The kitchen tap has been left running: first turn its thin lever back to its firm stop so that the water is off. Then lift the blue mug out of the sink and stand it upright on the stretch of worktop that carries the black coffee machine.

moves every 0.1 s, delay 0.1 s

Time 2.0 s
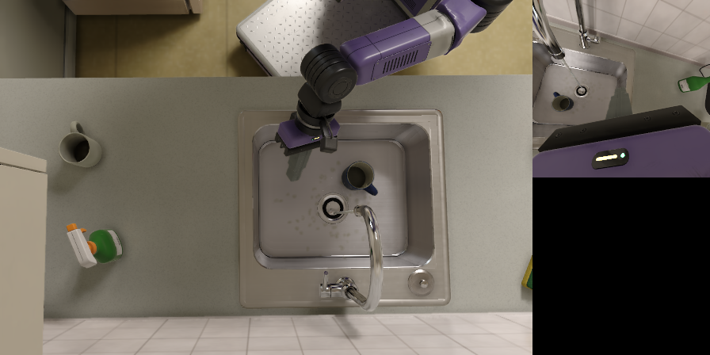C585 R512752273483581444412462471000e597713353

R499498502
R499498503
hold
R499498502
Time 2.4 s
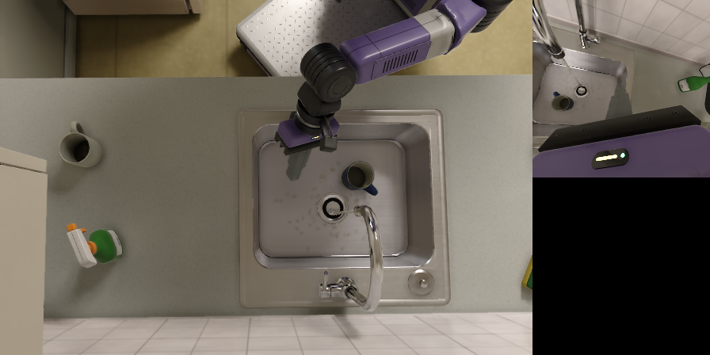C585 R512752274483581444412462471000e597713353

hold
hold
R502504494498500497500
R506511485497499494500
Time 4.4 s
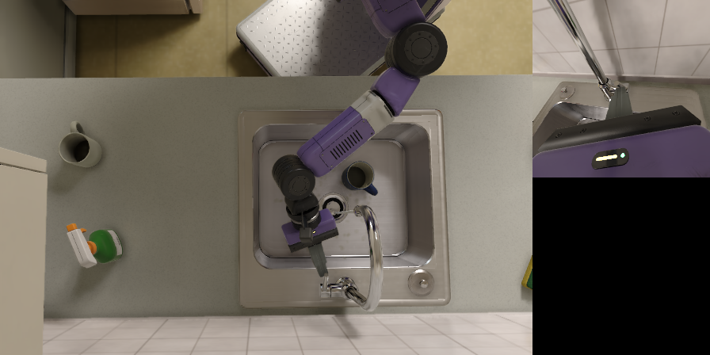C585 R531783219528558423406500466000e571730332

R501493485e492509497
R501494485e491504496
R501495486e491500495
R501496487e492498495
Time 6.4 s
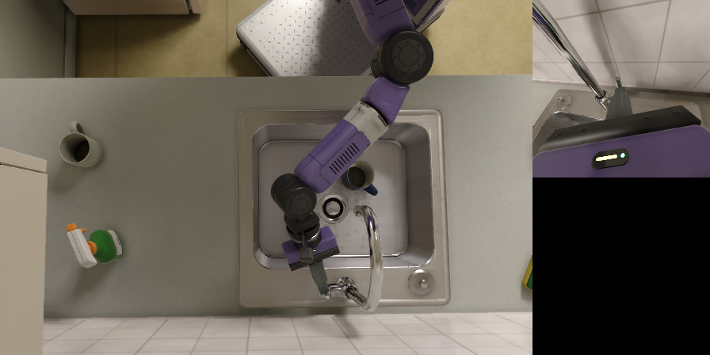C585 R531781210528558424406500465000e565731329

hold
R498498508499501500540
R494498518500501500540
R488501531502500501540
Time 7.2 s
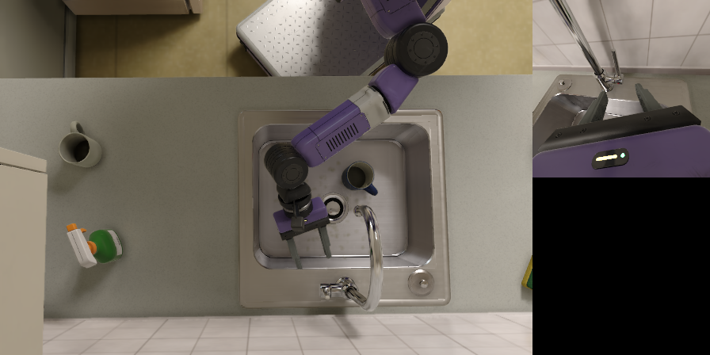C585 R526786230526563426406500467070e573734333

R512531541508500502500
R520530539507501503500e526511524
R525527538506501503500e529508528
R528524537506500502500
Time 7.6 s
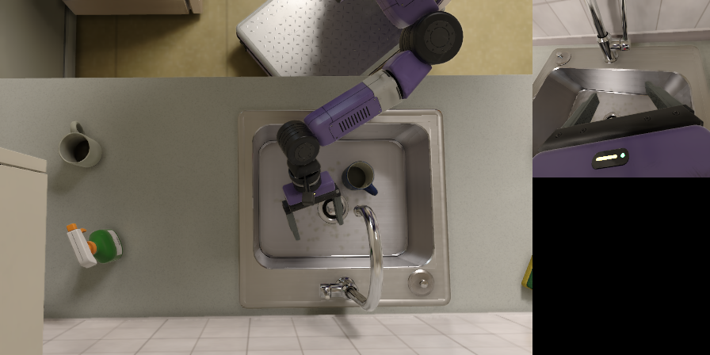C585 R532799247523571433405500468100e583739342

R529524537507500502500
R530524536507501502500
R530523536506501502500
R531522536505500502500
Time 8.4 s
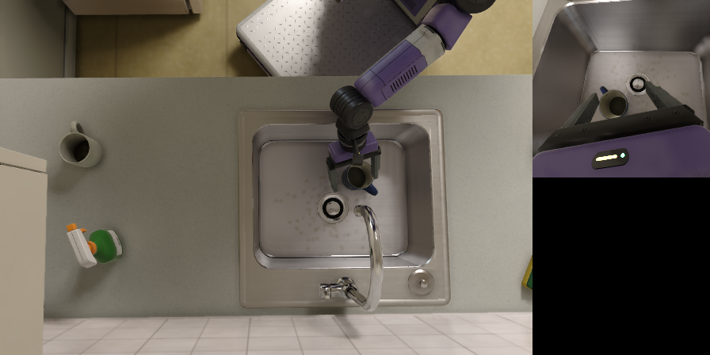C585 R561821278516583447405500470100e607743375

R513508515
R506503507501500500500
hold
hold
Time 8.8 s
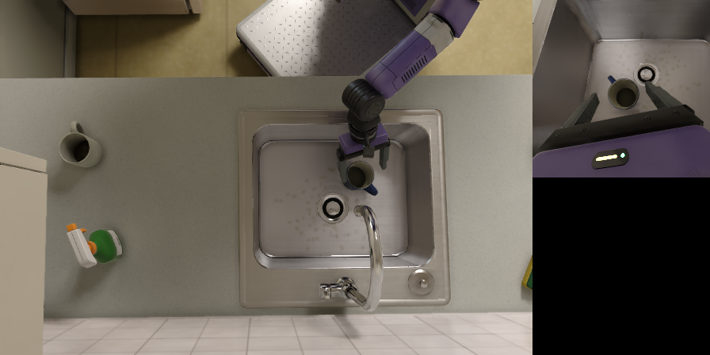C585 R565823282516584448405500470100e608743378

hold
hold
hold
hold
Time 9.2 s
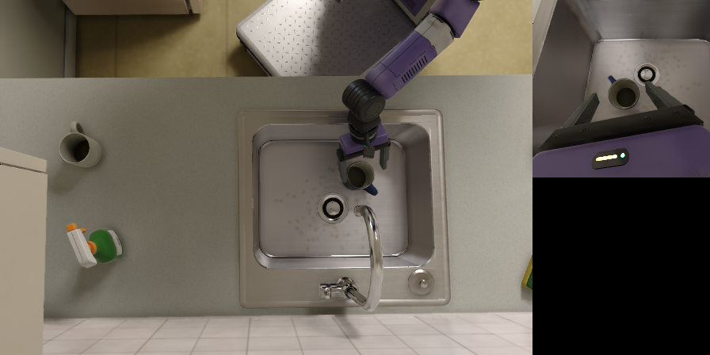C585 R565823282516584449405500470100e608743378

R500505499
R500512496
R500521494
R501526493
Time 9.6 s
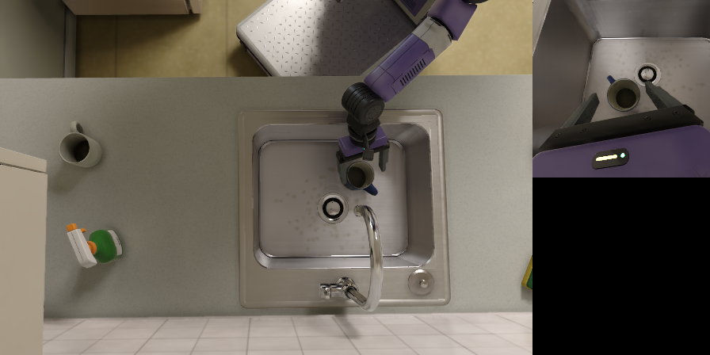C585 R565827280516584449405500470100e607745378

R501525494
R501521495
R501516496
R501512497
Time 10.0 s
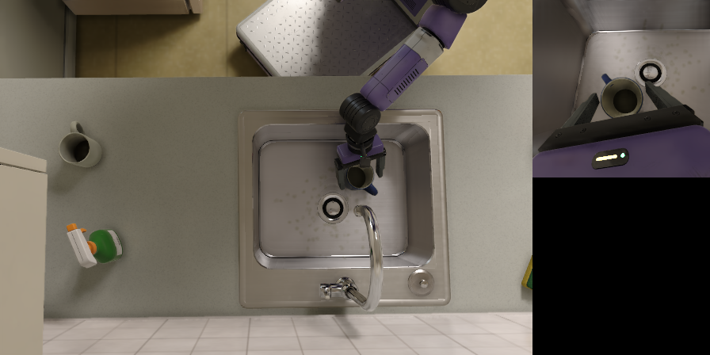C585 R566839277516584449405500470100e604751376

R500506499
hold
hold
R500498501500500500460
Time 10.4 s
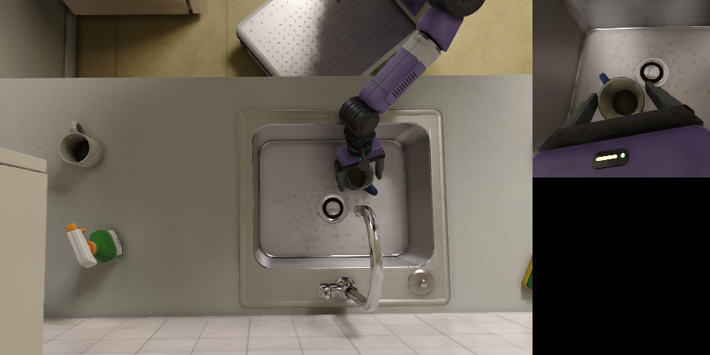C585 R566841277516584449405500470100e603753375

R500498501500500500460
R500498501500500500460
R499499501500500500460
R499499501500500500460
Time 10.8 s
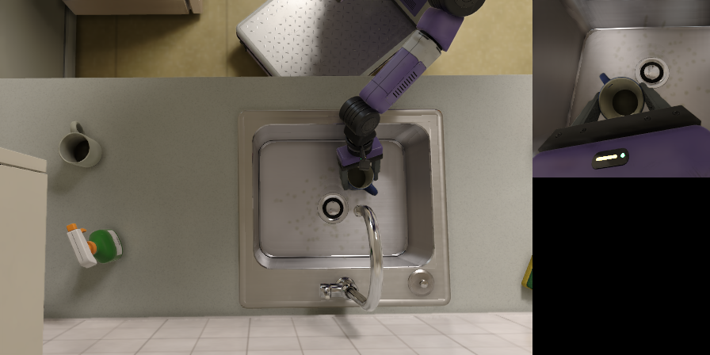C585 R566841277516584449405500470076e603753375

R499499501500500500490
R500497501500500500490
R499491501500500500490
R499481500e503494501
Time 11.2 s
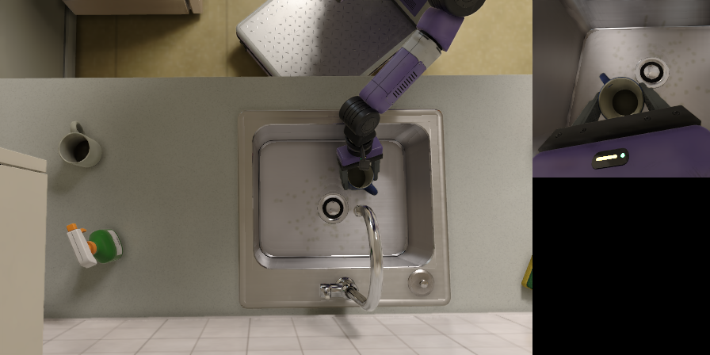C585 R566841277516584449405500470076e603753375

R495469500
R489460501
R480456501
R473455500
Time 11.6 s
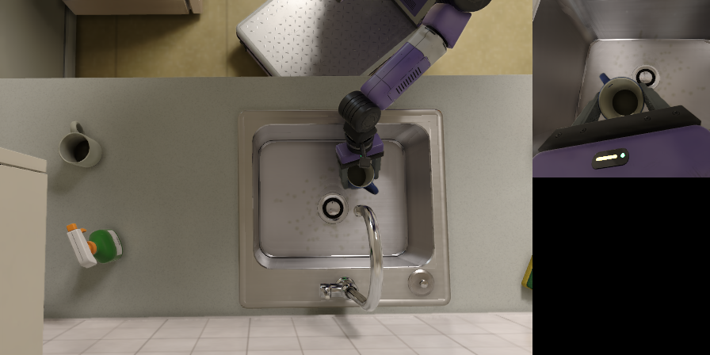C585 R562827277516584449405500470076e605747374

R470455499
R469455499
R469455500
R470456500
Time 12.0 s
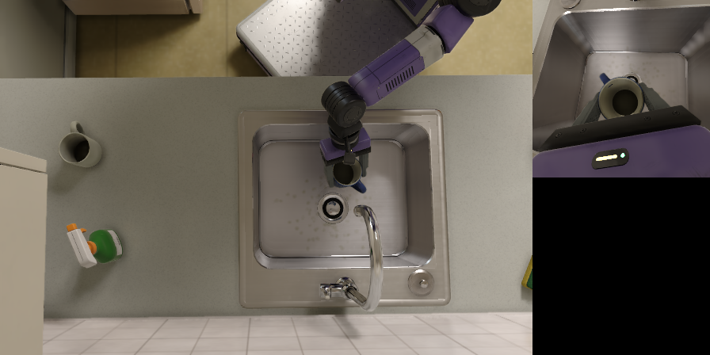C585 R549808277516584449405500470076e604738366

R472459500
R475464500
R482474500
R488483501
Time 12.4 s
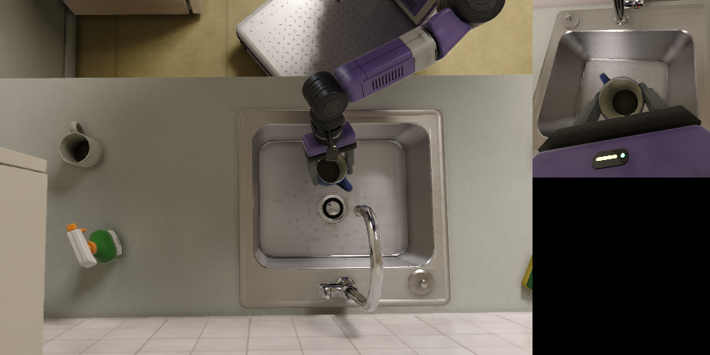C585 R538791277516584449405500470076e599729357

R494491501
hold
hold
hold
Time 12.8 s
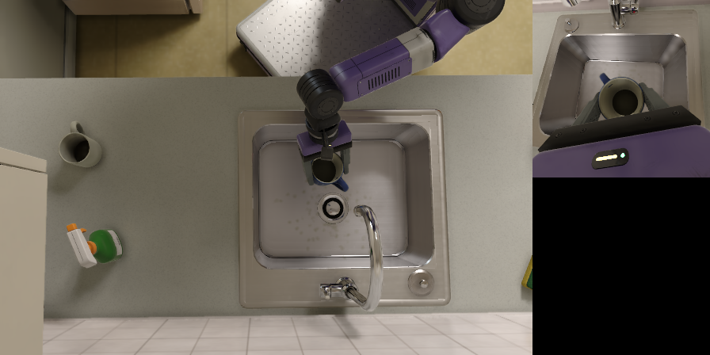C585 R536789277516584449405500470076e598727355

R491498501500501500500
R480497501500503500500
R466497501500506500500
R456498501500508500500
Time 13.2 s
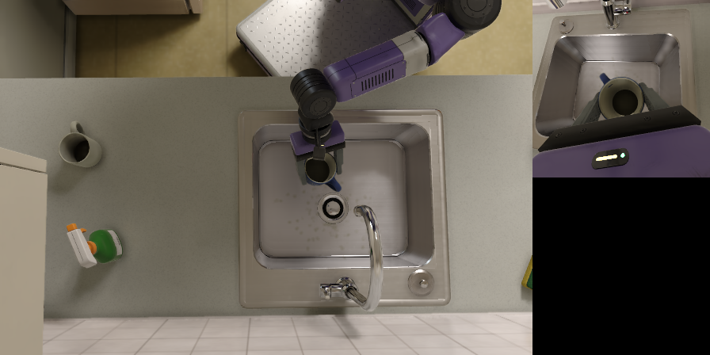C585 R530788277515584448404500473076e596727353

R449498501500510500500
R446498501499510500500
R446498501499510501500
R446498501500510501500
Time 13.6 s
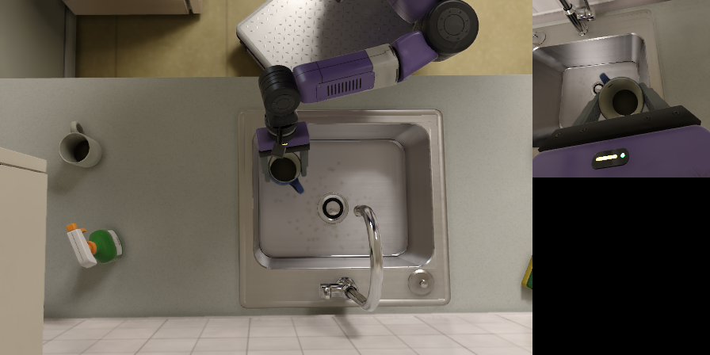C585 R505789277506584446401500489076e582728339

R446498501500510500500
R445498501500510500500e465511478
R446497501500510500500e464517481
R447497502500510500500e465513483
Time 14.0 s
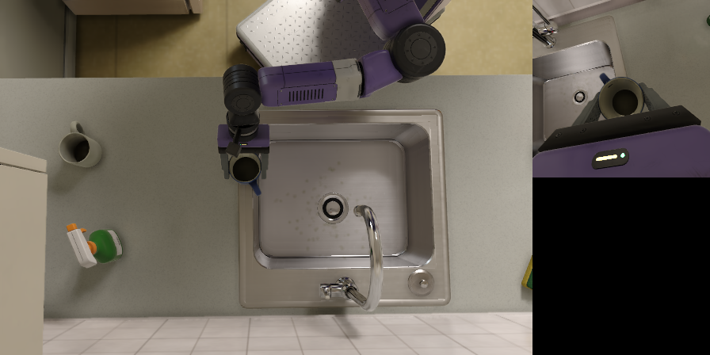C585 R481788277498585447400500504076e566732329

R446498502499510500500e464503483
R446498502499510501500
R448499502500510500500
R452501501500509500500
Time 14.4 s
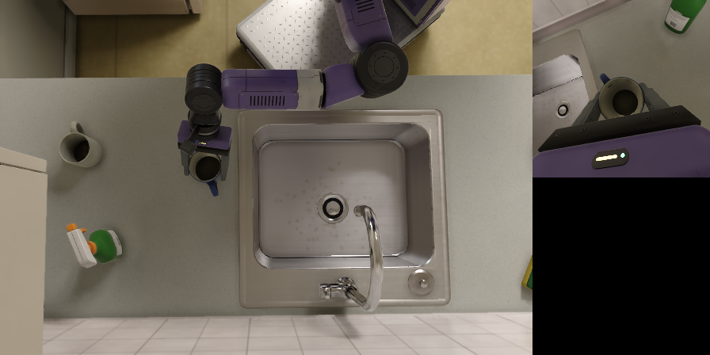C585 R460788278491584447402500518076e553733324

R462508501499508501500
R474514502499505501500
R487516502500503500500
R496515501500501500500
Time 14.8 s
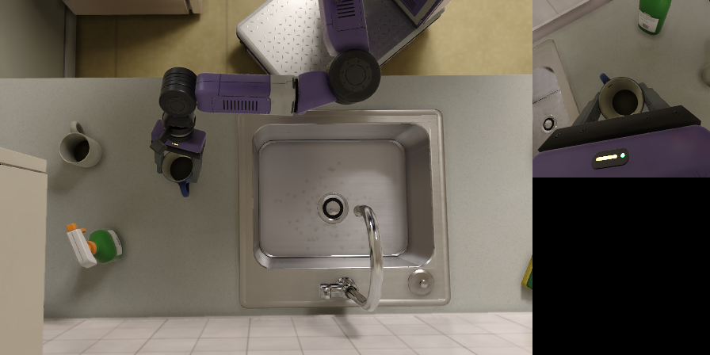C585 R445794279485584448404500527076e541735321

R500512501
R501508501
R501503501
hold
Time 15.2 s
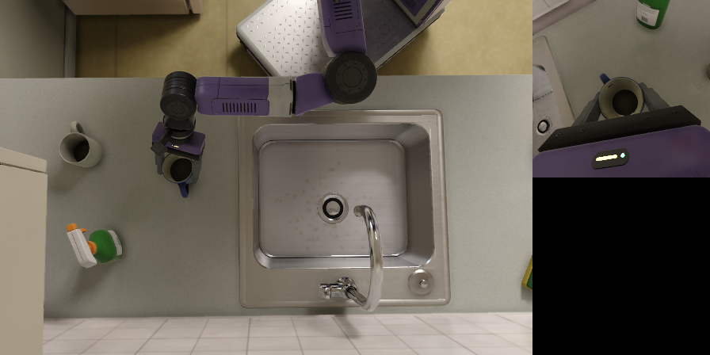C585 R445799279485584448404500528076e540738322

hold
R500498501
hold
hold
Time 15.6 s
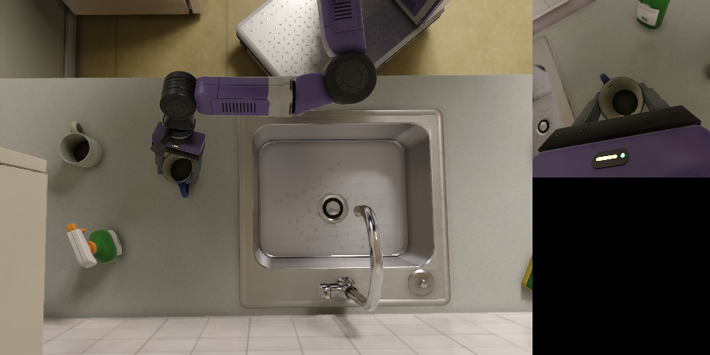C585 R445799279485584448404500528076e540738322

hold
R500499501500500500534
hold
hold
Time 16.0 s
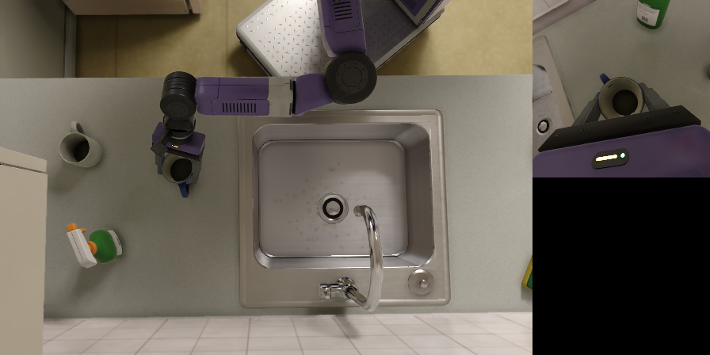C585 R445799278485584448404500528077e540738322

hold
R500498501
hold
R500496502
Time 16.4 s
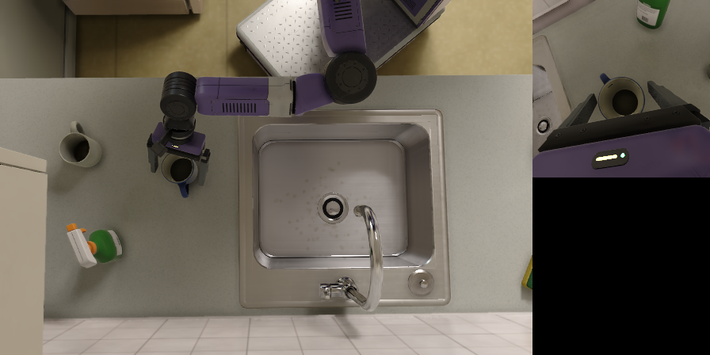C585 R445799278485584448404500528110e540738322

R500492503
R501484504
R502474506
R502465510
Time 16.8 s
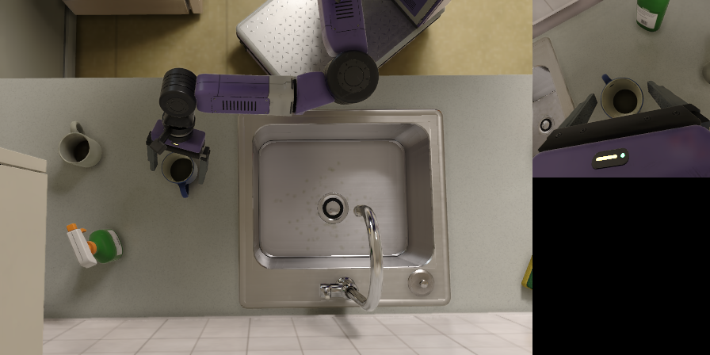C585 R445792280485584448404500528110e541735321

R503461514e502485498
R504462517e501492499
R505466518e501497500
R504472517e501497500
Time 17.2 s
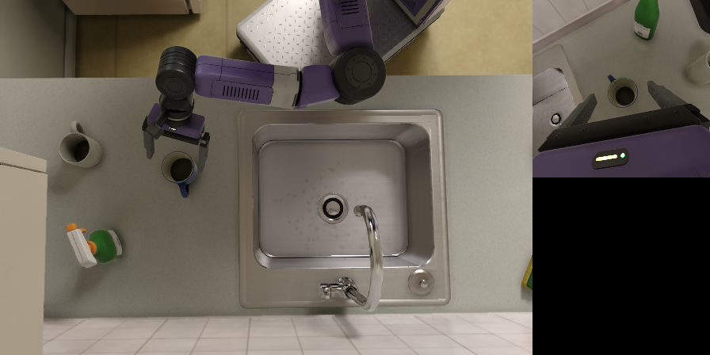C585 R447778286485584448404500528110e542731321

R503481513e500500500
R502489508e498502500
R501495504
R500497502
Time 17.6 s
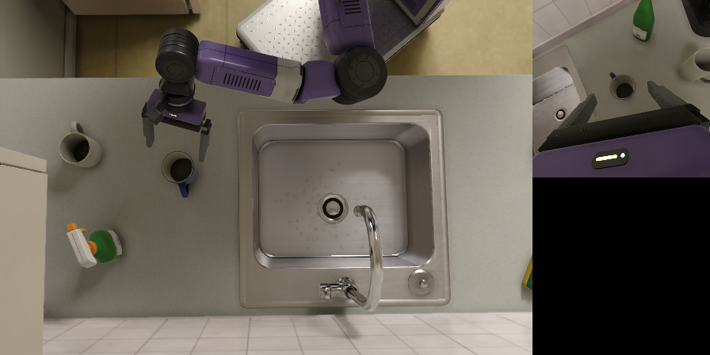C585 R448771290485584448404500528110e542731321

hold
hold
hold
hold
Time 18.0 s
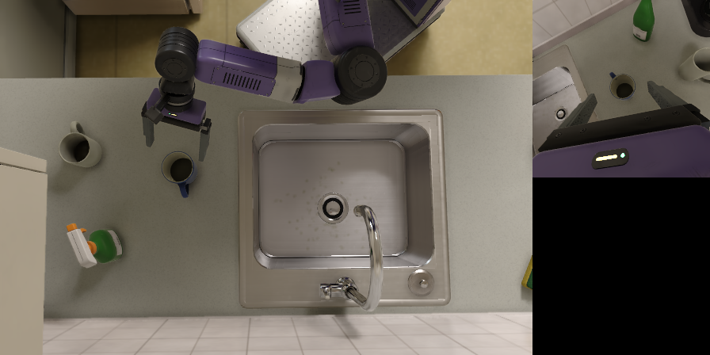C585 R448771290485584448404500528110e542731321

hold
hold
hold
hold
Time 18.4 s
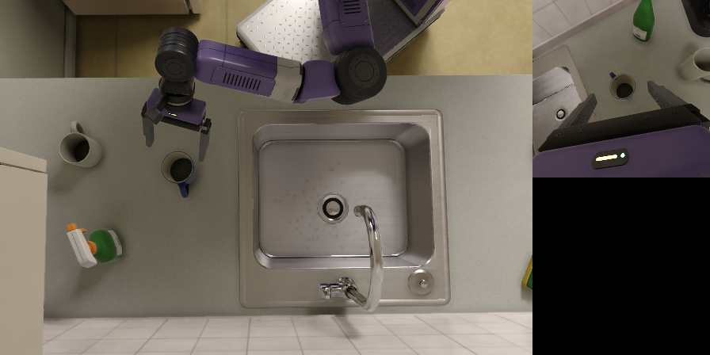C585 R448771290485584448404500528110e542731321

hold
hold
hold
hold
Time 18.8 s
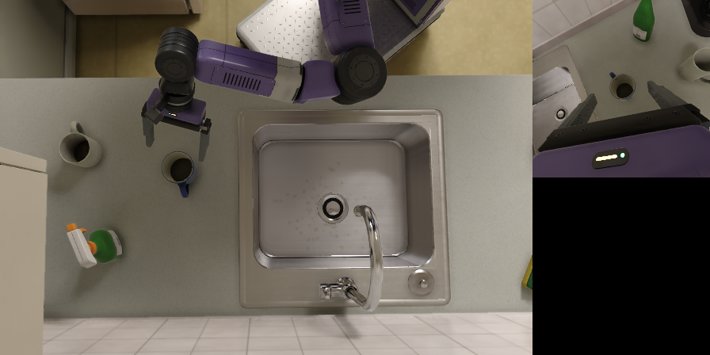C585 R448771290485584448404500528110e542731321

hold
hold
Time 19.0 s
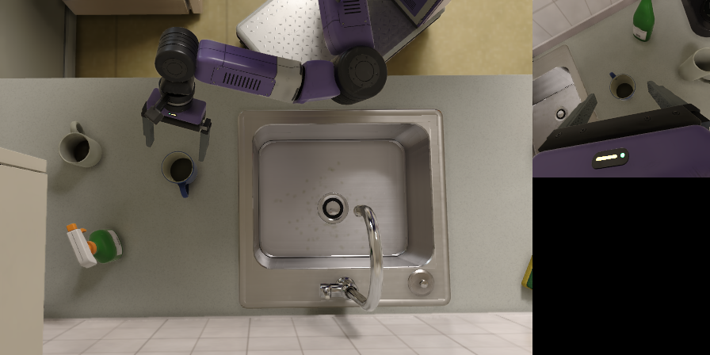C585 R448771290485584448404500528110e542731321

hold
hold
hold
hold
hold
hold
hold
hold
hold
hold
hold
hold
hold
hold
hold
hold
hold
R500499501
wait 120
done
